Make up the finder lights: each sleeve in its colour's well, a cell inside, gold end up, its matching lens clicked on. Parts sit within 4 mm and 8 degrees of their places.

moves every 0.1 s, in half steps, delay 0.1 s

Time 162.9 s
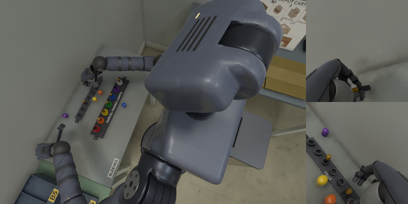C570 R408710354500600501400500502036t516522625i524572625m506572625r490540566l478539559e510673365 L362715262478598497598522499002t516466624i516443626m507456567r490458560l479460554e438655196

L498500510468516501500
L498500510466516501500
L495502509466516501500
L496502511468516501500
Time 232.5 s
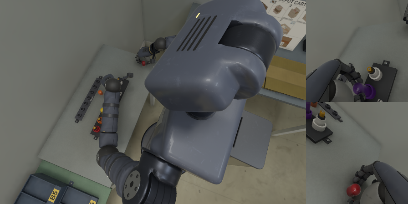C570 R483724401500600500404500527036t515521624i523573625m506572625r490540566l479539560e582651389 L440710351500600500556500417018t516471624i524438625m506437625r490458557l479459552e450672250

Lt500492498i499504499m500505499r500499499l500499499
L500504500t500496499i499502499m500502499
L500512500t500499500i500501500m500500499r500500501l500501501
L502514500t500501500i500499500m500499500
Lt500502500i500497500m500497500
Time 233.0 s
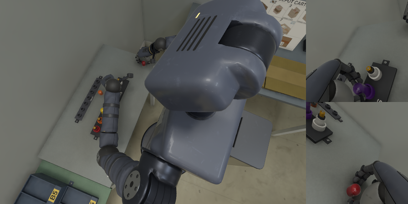C570 R483724401500600500404500527036t515521624i523573625m506572625r490540566l479539560e582651389 L440712351500600500556500417021t515472624i524437625m507436625r490458557l478460552e451673250

Lt500503500i500496500m500496500
Lt500507500i500491500m500492500r500501502l501500502
L500494498t500505500i500493500m500494500r500500503
L500482498r500501503l500500504
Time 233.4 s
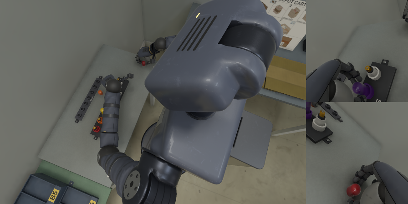C570 R483724401500600500404500527036t515521624i523573625m506572625r490540566l479539560e582651389 L440712351500600500556500417034t515478624i524429625m507428625r490459559l479460554e451673250

L496468501
L494456499r500500502l500500503
L479458497500502500500r500500502
L456478493500504500500r500500502l501500502
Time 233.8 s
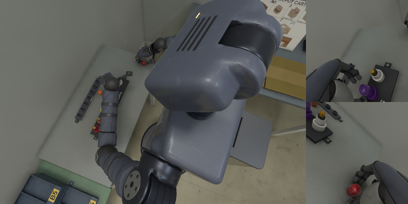C570 R483724401500600500404500527036t515521624i523573625m506572625r490540566l479539560e582651389 L438704351500600500555500417036t515479624i524428625m507427625r490459562l478460557e448671251

L435502488500506500500r500500502e467480483
L419522486500508500500r500500502
L415536487500508500500r500500502l500500501
L427544487500508500500r500500502
